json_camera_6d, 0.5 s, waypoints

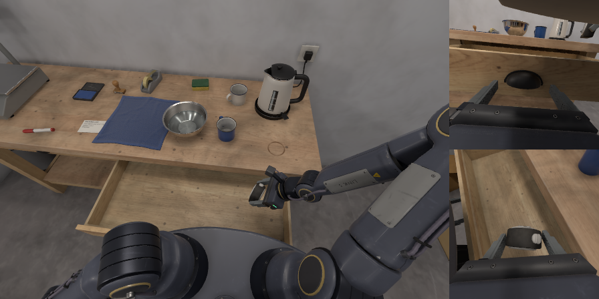R 119 160 714, -54 27 80, 40 -76 52, 75. L -161 417 729, 12 -77 63, 99 10 -7, 110. Camera 883, 0 -56 -83
{"right": {"position": [0.119, 0.160, 0.714], "rotation": [-0.746, -0.595, -0.300, 0.397, -0.758, 0.517], "gripper": 0.075}, "left": {"position": [-0.161, 0.417, 0.729], "rotation": [0.009, -0.631, -0.775, 0.992, 0.102, -0.071], "gripper": 0.110}}

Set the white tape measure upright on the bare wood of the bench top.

{"right": {"position": [0.123, 0.009, 0.781], "rotation": [-0.524, -0.841, -0.137, 0.761, -0.534, 0.368], "gripper": 0.065}, "left": {"position": [-0.161, 0.416, 0.729], "rotation": [0.009, -0.632, -0.775, 0.992, 0.102, -0.071], "gripper": 0.110}}
